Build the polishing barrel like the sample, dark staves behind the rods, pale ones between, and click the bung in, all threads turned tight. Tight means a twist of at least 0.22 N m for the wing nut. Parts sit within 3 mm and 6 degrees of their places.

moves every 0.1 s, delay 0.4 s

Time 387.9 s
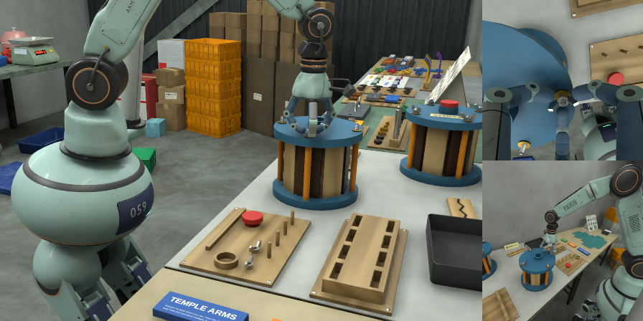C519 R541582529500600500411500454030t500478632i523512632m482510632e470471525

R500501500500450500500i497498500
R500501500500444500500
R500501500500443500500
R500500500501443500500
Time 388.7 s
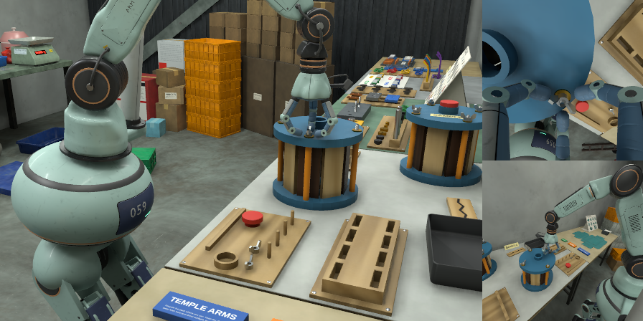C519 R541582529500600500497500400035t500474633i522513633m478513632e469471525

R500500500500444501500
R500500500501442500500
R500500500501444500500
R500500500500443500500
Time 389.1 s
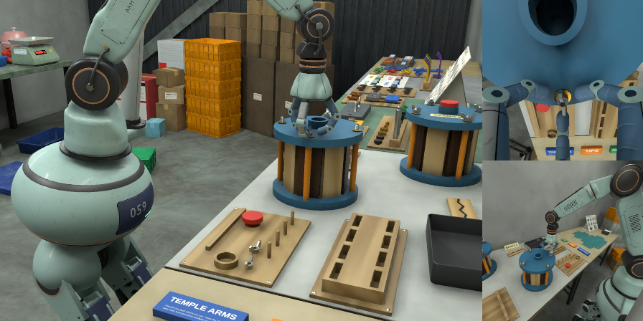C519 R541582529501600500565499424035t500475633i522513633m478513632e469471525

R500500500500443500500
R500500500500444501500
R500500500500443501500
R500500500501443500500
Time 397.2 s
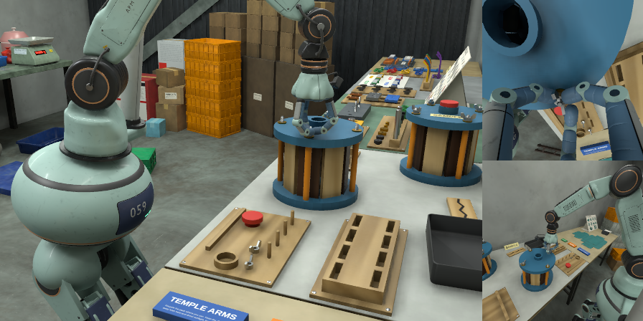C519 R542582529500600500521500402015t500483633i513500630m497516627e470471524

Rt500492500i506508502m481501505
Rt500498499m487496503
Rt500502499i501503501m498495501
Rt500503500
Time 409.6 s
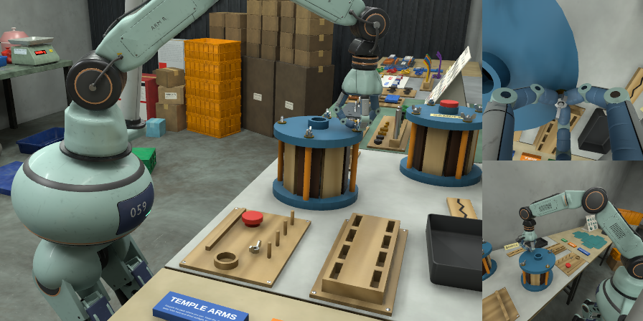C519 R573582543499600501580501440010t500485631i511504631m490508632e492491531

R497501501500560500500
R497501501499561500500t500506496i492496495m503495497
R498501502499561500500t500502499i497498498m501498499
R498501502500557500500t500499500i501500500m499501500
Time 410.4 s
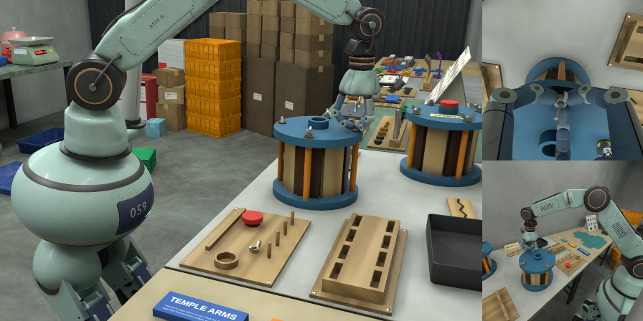C519 R572582542502600500424501435011t500484632i511505631m490507632e490489531

Rt500496501i506505501m486504501
R500499500m496501501
Rt500501500m501499500
R500500500499497500500m504499500
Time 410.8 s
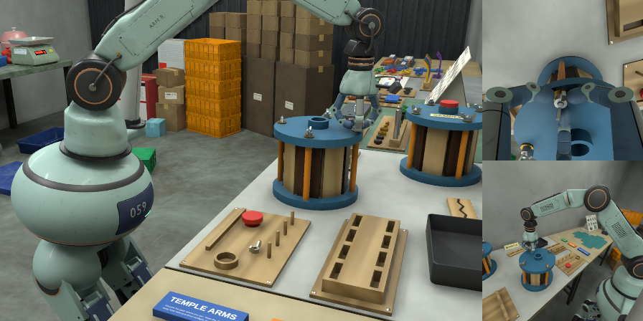C519 R571583543501600500408501462023t500478632i516508632m486511631e490489532

R500499500499478501500
R501498500500457501500
R502497500501446501500
R502497499500443501500
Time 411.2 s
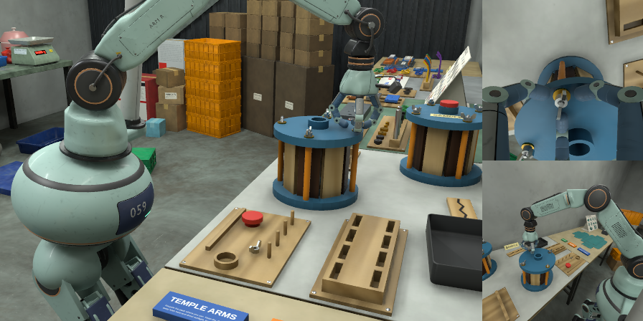C519 R572582543502600500407502462037t500474633i522513632m475514633e490489532

R501498500500443501500
R500500500500442501500
R500500500501442501500
R500500500501442500500
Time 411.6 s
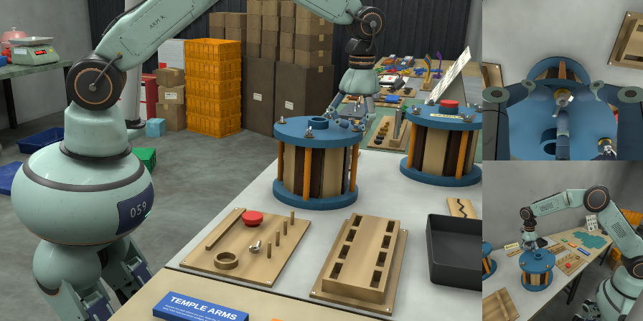C519 R572581543500600500448500415035t500474633i522513632m478513633e491490532

R500500500501442500500
R500500500500443500500
R500500500500443500500
R500500500500443500500
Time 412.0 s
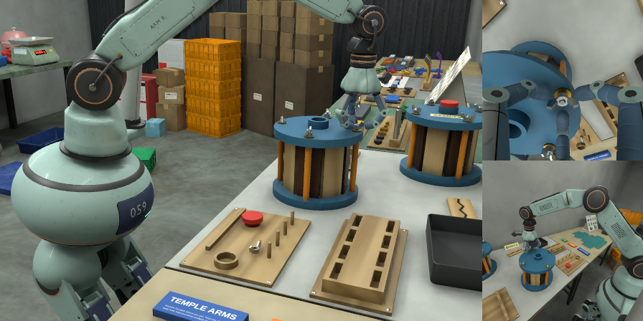C519 R572581543500600500520500402035t500474633i522513633m478513633e491490532

R500500500500443501500
R500500500500443501500
R500501500501443500500
R500500500501443500500
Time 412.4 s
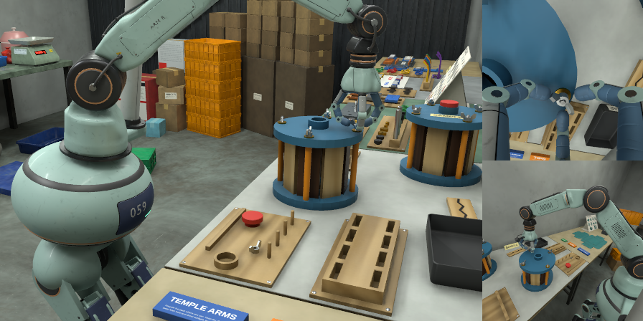C519 R572581543500600500587500451035t500474633i522513633m478513633e491490532

R499500500500443500500
R500500500500442500500
R500500500500442501500
R500500500500443501500
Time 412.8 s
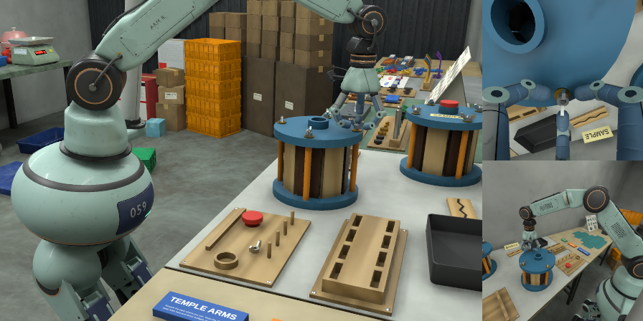C519 R572581543500600500594500534035t500474633i522513633m478513633e491490532

R500500500500443500500
R500500500501443500500
R500500500501443500500
R500500500500443500500t500504500i496497500m504497500
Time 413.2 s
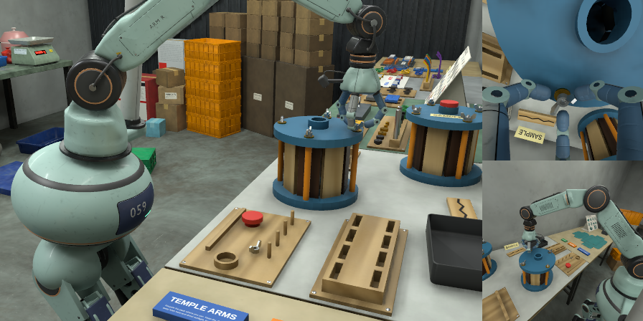C519 R572581543500600500526500597035t500474633i522513633m478513633e491490532

R500500500500443500500t500510500
R500500500500445500500t500501500i496497500m504497500
R500500501500464500500t500498499i496497500m504497500
R499500501500486500500t500496499i496498500m504498500
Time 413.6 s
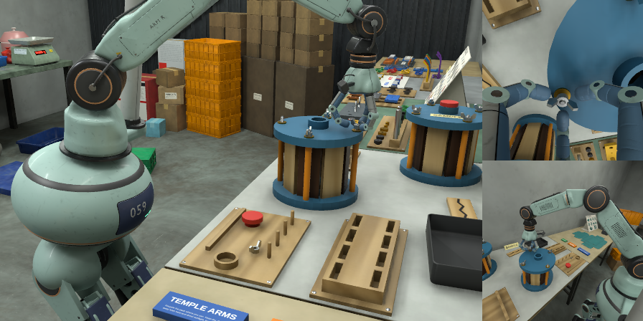C519 R572581543500600500445500583035t500474633i522513633m478513633e491489532

Rt500502499i498499499m502499499
Rt500507497i495498496m505498496
Rt500511496i492495494m509495494
R500500500500503500500t500509496i491495494m510495493
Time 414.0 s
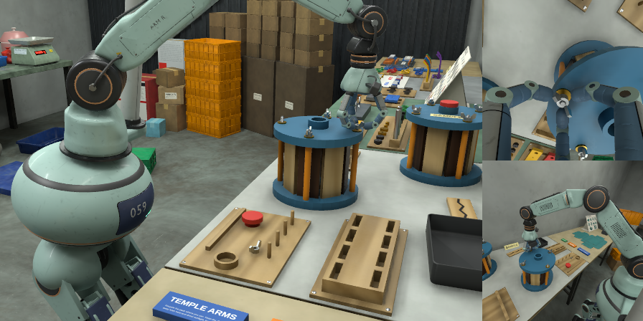C519 R572581543500600500407500536026t500477633i518510633m483510633e491490532

R500500500500522500500t500505498i495497497m508496495
R500500499500544500500t500502499i497499499m505498497
R500500499500555500500
R500500499500558500500t500503498i496498498m506497496
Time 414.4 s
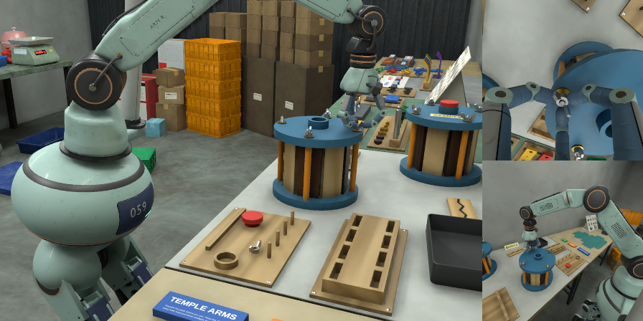C519 R572581543500600500406500533017t500482630i512507629m486507631e491489532

R499500499499558500500i495497497m507496495
R499500500499557500500t500504498i494497497m508496495
R499500500500557500500
R499499499500558500500
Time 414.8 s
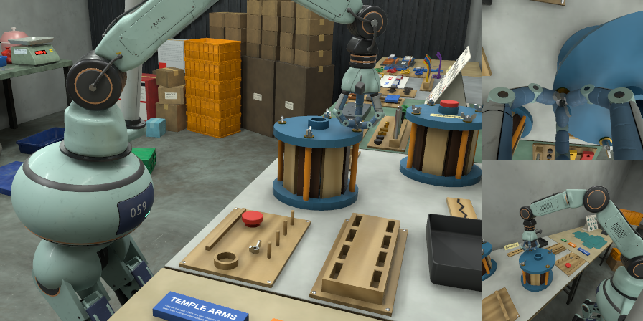C519 R572581543500600500445500584015t500483631i512507629m487507631e491490532

R499499499500558500500
R499500500499557500500m508496494
R500500500499557500500
R500500500499558499500
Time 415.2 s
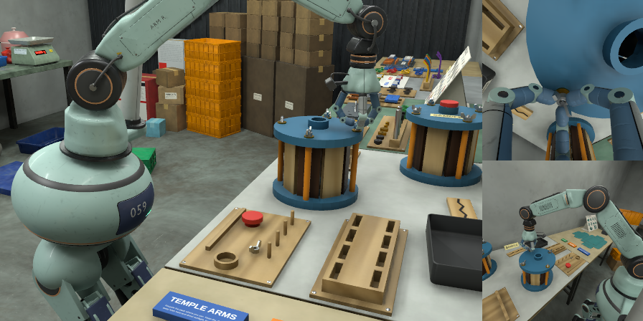C519 R572581543500600500516500599015t500483631i512507629m487507631e491490532

R499499500499558499500
R499499500500559500500
R500499500500558500500
R500499500499557500500
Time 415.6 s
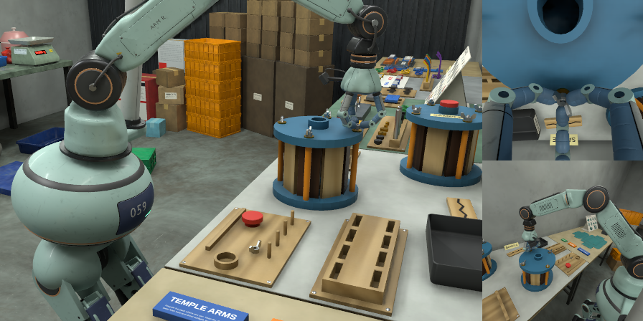C519 R572581543500600500585500552014t500484631i512507630m487507631e491490532

R500499500499558499500
R500499500499557499500
R500499500500557500500
R500499500500557500500
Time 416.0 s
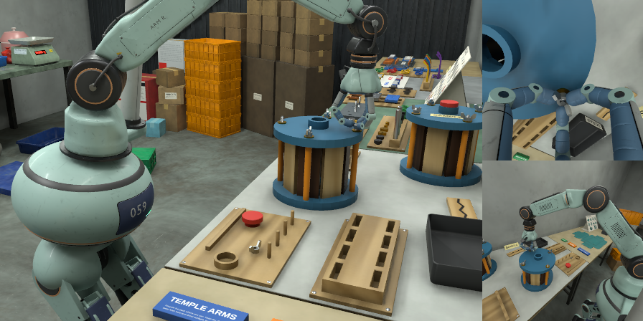C519 R572581543500600500595500469014t500483631i513507630m487507631e491490532

R500499500499557500500
R500499500499558500500
R500499500500558500500
R500499499500558499500m507496494
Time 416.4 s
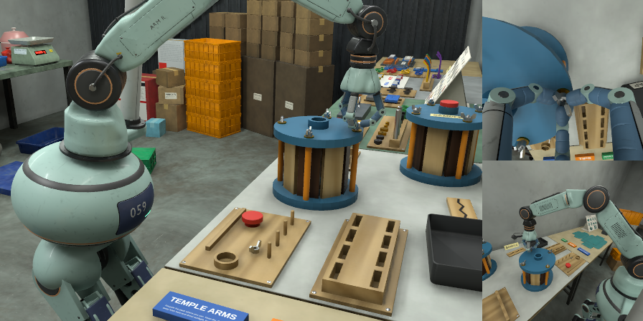C519 R572581543500600500529500404014t500483631i512507630m487507632e491490532

R500499499499558500500t500501498i497499498m504498496
R500499500499555500500t500496501i504503501m497502499
R500499500500536500500t500492502i509506503m492506501
R500499499500514500500t500492502i510506503m491506501
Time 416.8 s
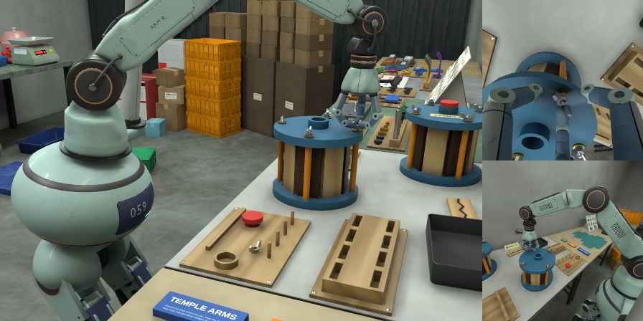C519 R572581543500600500455500410014t500483631i512507630m487507632e491490532

Rt500493502i507504502
Rt500496501m497502501
R499501500500500500500t500499500
Rt500501499
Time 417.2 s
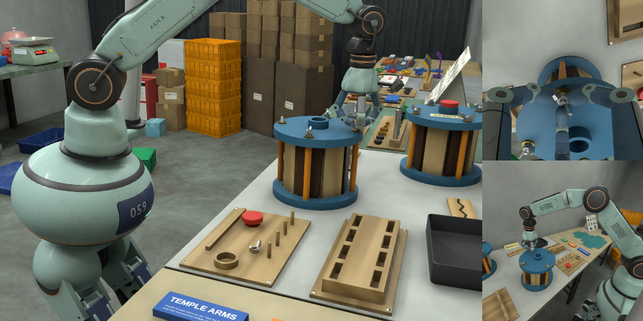C519 R572581543500600500407500463021t500480632i515509630m485508631e491490532

R500500500500490500500
R501500500500468500500
R500500500500451501500
R500501500501446501500
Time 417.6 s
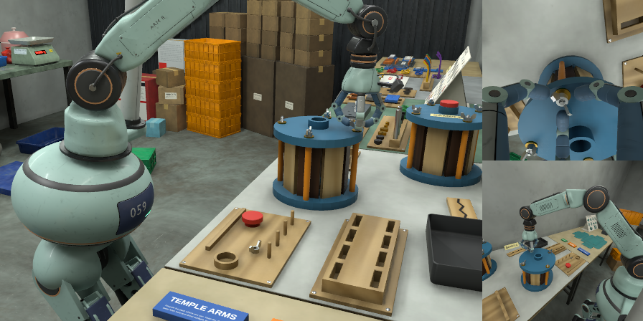C519 R572581543500600500406500465036t500473633i522513632m478513633e491490532

R500501500501444500500
R500500500501444500500
R500500500500445500500
R500500500500445500500
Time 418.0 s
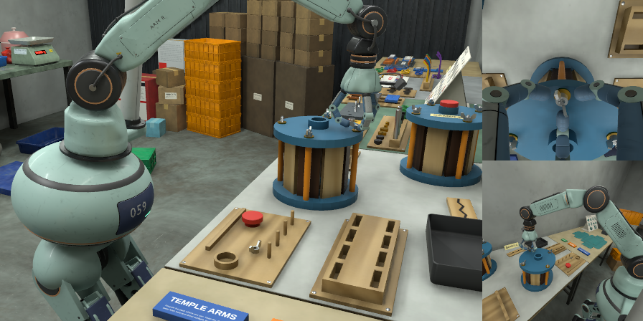C519 R572581543499600500435499424035t500474632i522513632m478513633e491490532

R500500500501444500500
R500500500501444500500
R500500500500444500500
R500500500500445500500
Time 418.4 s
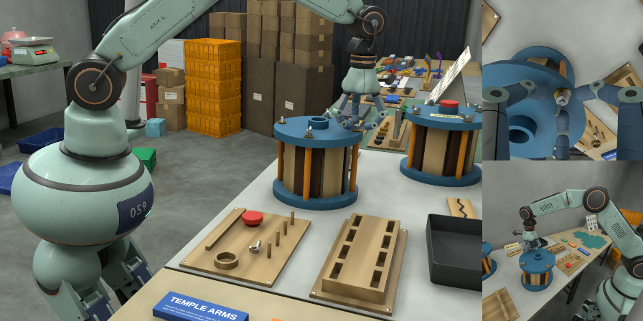C519 R572581543500600500513500401035t500474632i522513632m478513633e491490532

R500500500500444501500
R500500500500445501500
R500500500500445500500
R500500500501444500500
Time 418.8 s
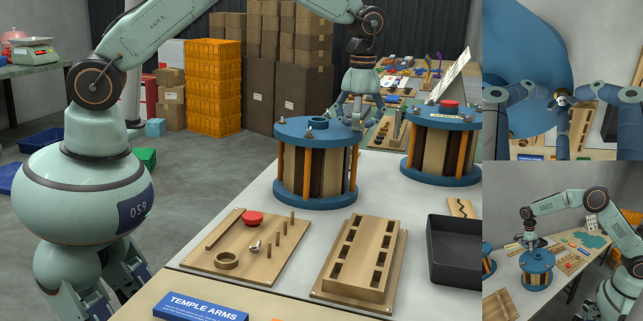C519 R572581543500600500576500434036t500474632i522513632m478513633e491490532

R500500500501444501500
R500500500500444500500
R500500500500445500500
R500500500500445500500
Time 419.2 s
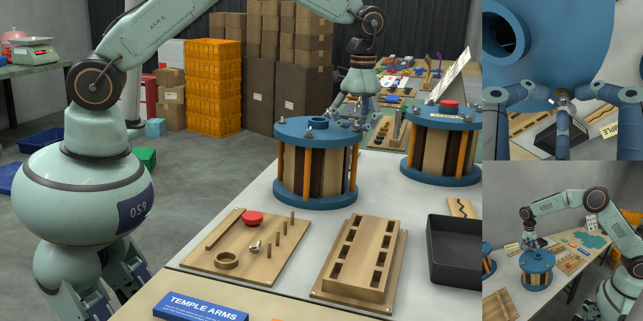C519 R572581543500600500598500522036t500474632i523513632m478513633e491490532

R500500500500444500500
R500500500500444500500
R500500501500444501500
R500500500501444501500
